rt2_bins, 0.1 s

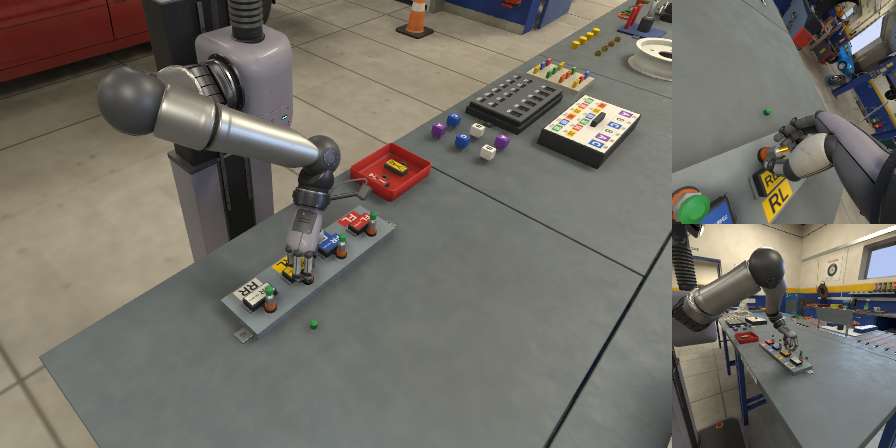R 428 -191 903, 0 0 -100, 46 -89 0, 24, tips 13 21 105, 20 57 105, 5 58 105, -8 33 55. Base. Camera 830 -577 1524, -49 55 -68, 72 69 4

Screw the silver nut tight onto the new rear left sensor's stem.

0 128 128 128 128 128 166 179 128 128 128 128 128 128 128 128 128 128 128 128 128 128 128
